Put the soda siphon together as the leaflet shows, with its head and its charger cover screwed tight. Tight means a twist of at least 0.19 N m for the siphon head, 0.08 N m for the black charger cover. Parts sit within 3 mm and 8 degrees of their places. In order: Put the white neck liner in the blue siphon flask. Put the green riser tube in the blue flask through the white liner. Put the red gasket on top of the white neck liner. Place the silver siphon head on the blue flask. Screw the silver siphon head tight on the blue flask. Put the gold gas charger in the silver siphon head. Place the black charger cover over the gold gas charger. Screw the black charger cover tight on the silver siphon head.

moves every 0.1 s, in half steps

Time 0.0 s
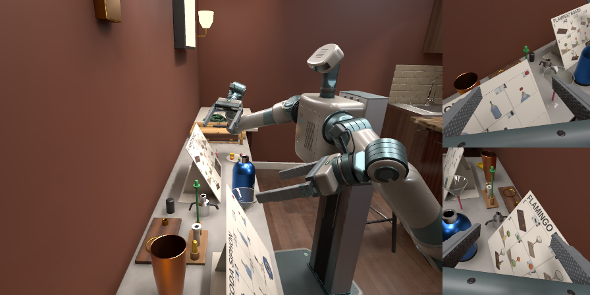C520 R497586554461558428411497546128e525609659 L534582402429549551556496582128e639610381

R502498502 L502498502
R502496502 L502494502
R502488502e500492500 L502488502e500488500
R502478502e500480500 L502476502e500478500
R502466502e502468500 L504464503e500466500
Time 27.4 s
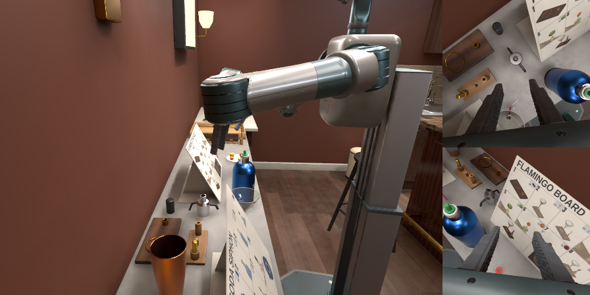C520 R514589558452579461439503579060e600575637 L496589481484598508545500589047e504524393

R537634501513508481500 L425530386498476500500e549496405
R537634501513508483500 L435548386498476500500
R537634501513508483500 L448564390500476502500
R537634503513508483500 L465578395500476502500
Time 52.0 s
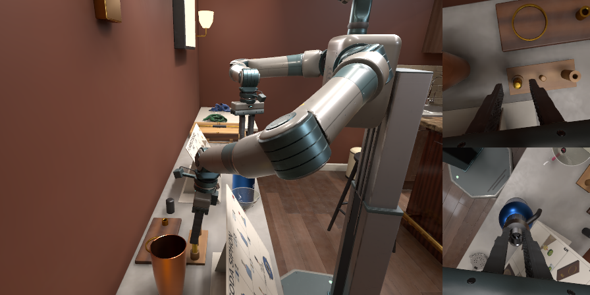C520 R528591514500600500404500471024e527521599 L482640424482598500501500600047e534538358

R504500501498642500500
R502500502500642500500
R502500502500642500500e502518502
R504500501498642500500
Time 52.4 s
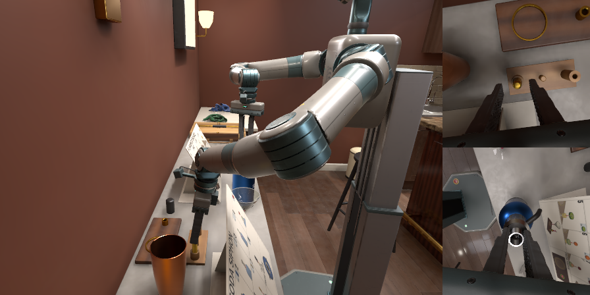C520 R527591514500600500414500552024e527525599 L482640424482598500501500600047e534538358

R505500503498642500500
R505500503498640500500
R505500503498640500500
R504500501500642500500
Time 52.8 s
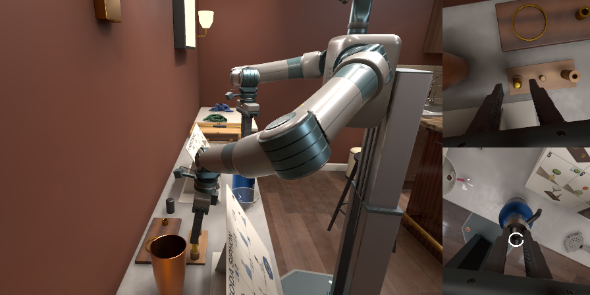C520 R528591514500600500471500596024e528529599 L482640424482598500501500600047e534538358

R504500501500642500500
R504500501500642500500e504522497
R504500501500640500500
R504500501500608500500
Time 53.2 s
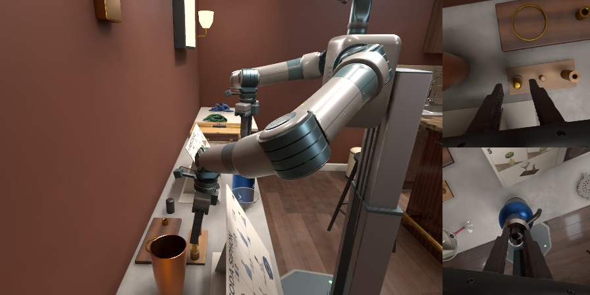C520 R527591514500600500551500586024e529533599 L482640424482598500501500600047e534538358

R504500501500564500500
hold
hold
hold
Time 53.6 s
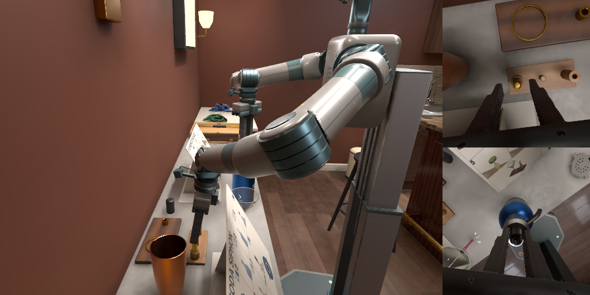C520 R527591514500600500573500568024e529535598 L482640424482598500501500600047e534538358

hold
R504500501500498500515
R504500501500498500512
hold
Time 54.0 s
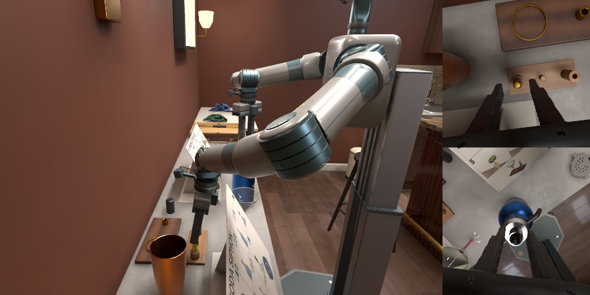C520 R528592514500600500573500568036e529535598 L482640424482598500501500600047e534538358

hold
R502498502500486502500
R502498502500444502500
R502498502500402500500
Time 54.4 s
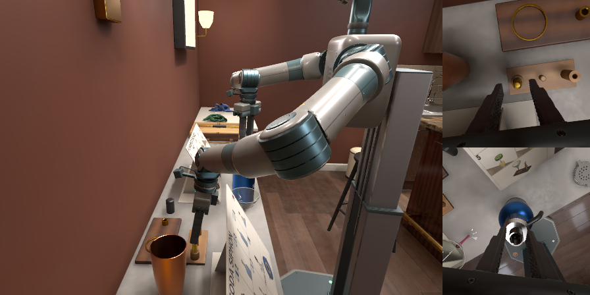C520 R528592514500600500560500580036e529535598 L482640424482598500501500600047e534538358

R502498502500374500500
R502498502500362500500
R502498502498360500500
R504498501500358500500
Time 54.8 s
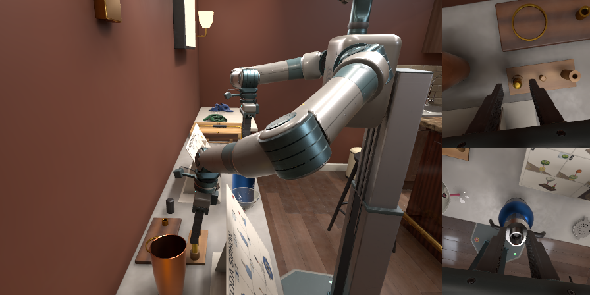C520 R528592514500600500484500599036e528531599 L482640424482598500501500600047e534538358

R504498501500358500500e495470505
R502496502500358500500
R502498502500358500500
R502498502500358500500
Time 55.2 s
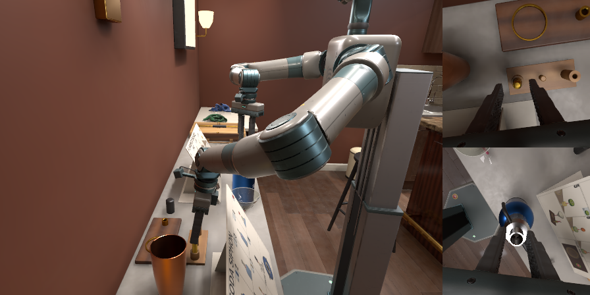C520 R528591514500600500422500563036e527526599 L482640424482598500501500600047e534538358

R504498501500358500500
R504498501500358500500
R502498502500358500500
R502498502500358500500e498478500
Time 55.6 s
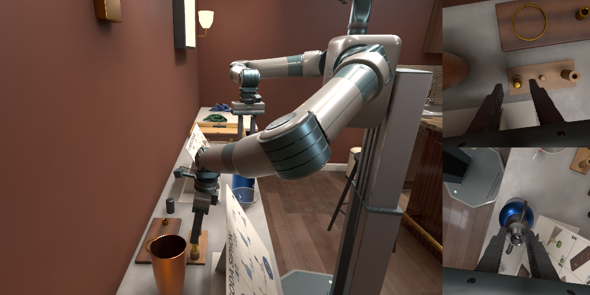C520 R528591514500600500403500474036e527523599 L482640424482598500501500600047e534538358

R502500502500358500500
R502498502500358500500
R502498502500358500500
R503498504500358500500
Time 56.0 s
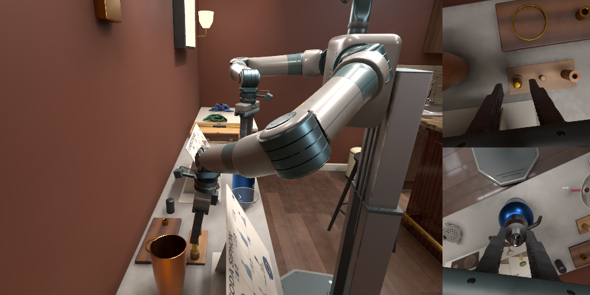C520 R528591514500600500455500411036e527519599 L482640424482598500501500600047e534538358

R503498504500360500500e498476502
R502498502500360500500
R502498502500358500500
R504498501500358500500
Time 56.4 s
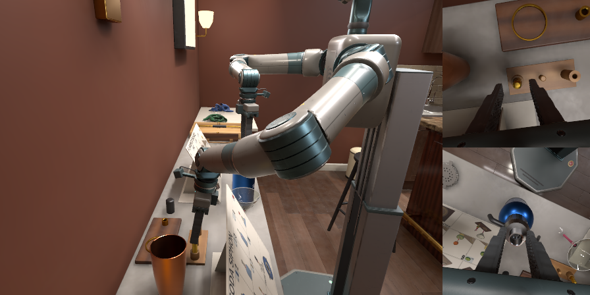C520 R528591514500600500536500407036e526515599 L482640424482598500501500600047e534538358

R504498501500358500500
R502498502500372500500
R502498502500414500500
hold
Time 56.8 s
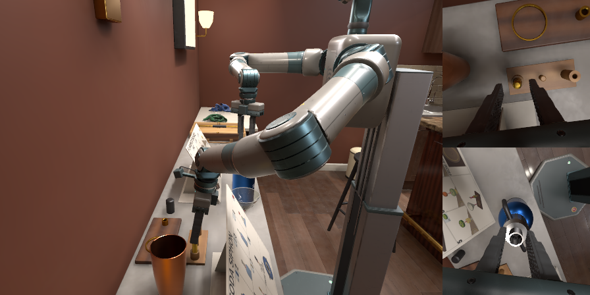C520 R528591514500600500586500448036e526513598 L482640424482598500501500600047e534538358

R502500502500486502500
R502500502500496502464
hold
hold
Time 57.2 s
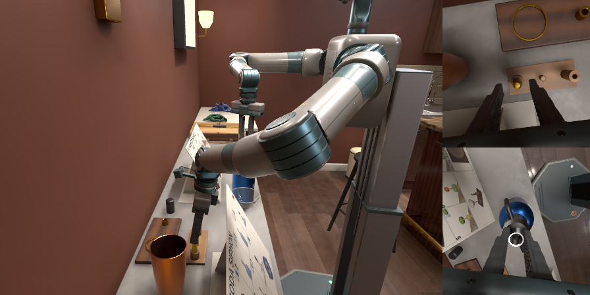C520 R527592514500600500587500451025e526513598 L482640424482598500501500600047e534538358

R504498501
R504498501500514500500
R504498501500556500500e500504502
R504498501500598500500
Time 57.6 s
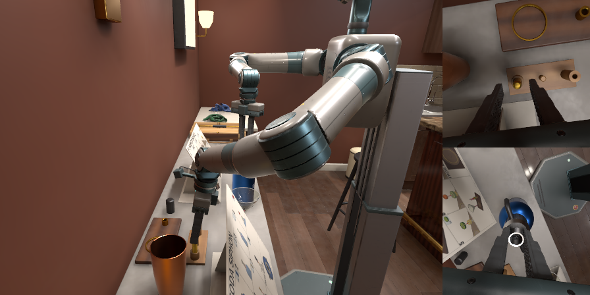C520 R527592514500600500577500437025e526513598 L482640424482598500501500600047e534538358

R504498501500626500500
R504498501498638500500
R504498501498642500500e503514506
R504498501498642500500
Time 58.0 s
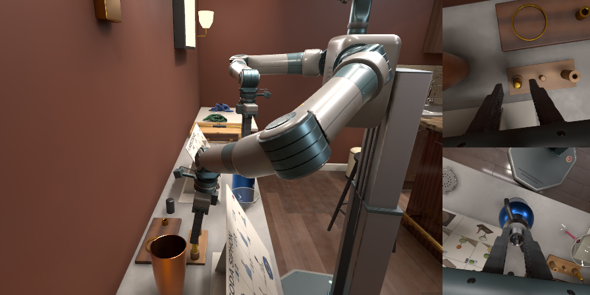C520 R528592514500600500508500400025e526516598 L482640424482598500501500600047e534538358

R504498501498642500500
R504498501498642500500
R504498501498642500500
R504498501498640500500
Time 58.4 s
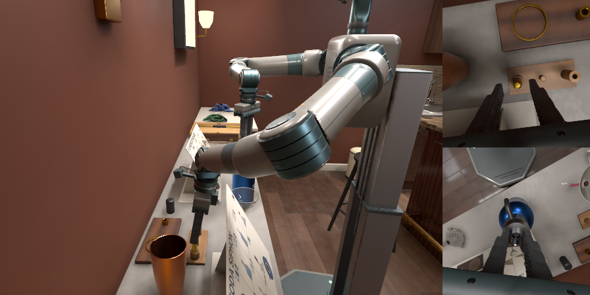C520 R528592514500600500439500421025e526519599 L482640424482598500501500600047e534538358

R504498501498640500500e505522503
R502498502498642500500
R502498502498642500500
R504498501498642500500
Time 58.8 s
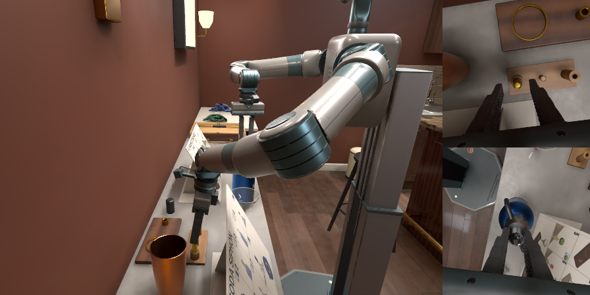C520 R528592514500600500400500492025e527523599 L482640424482598500501500600047e534537358

R504498501498642500500e505522503
R504498501498642500500
R504498501498642500500
R504498501500642500500
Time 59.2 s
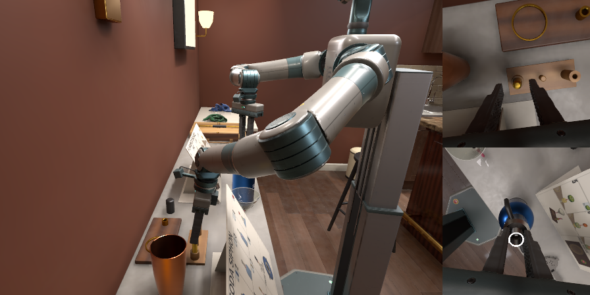C520 R528592514500600500435500576025e528527599 L482640424482598500501500600047e534538358

R504498501500640500500
R504498501500640500500e504522499
R504498501500642500500
R504498501500642500500
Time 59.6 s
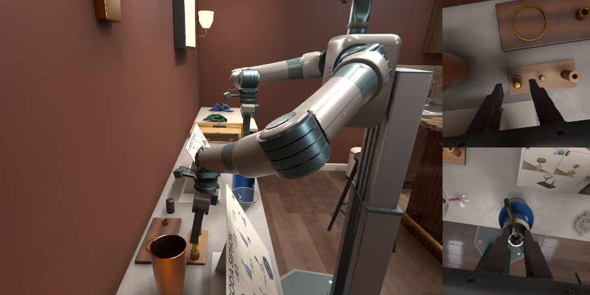C520 R527592514500600500512500599025e529531599 L482640424482598500501500600047e534538358

R504498501500642500500
R504498501500628500500
R504498501500586500500
hold
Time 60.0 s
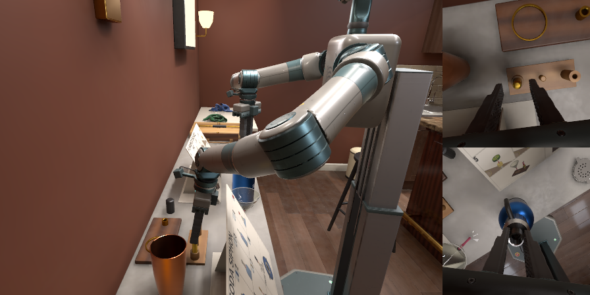C520 R527592514500600500571500571025e530536598 L482640424482598500501500600047e534538358

R504498501500514500500
hold
hold
R504498501500500500515
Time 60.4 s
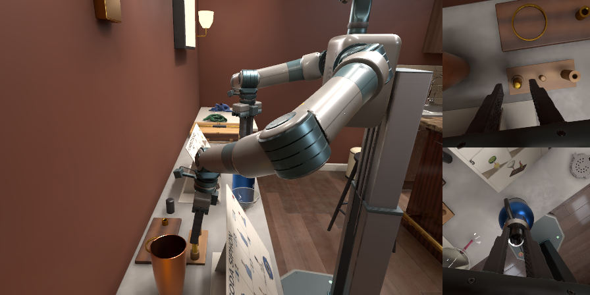C520 R527592514500600500573500568025e530537598 L482640424482598500501500600047e534538358

R504498501500500500511
R504498501500498500500
R502498502500466500500
R502498502500420500500e495476505
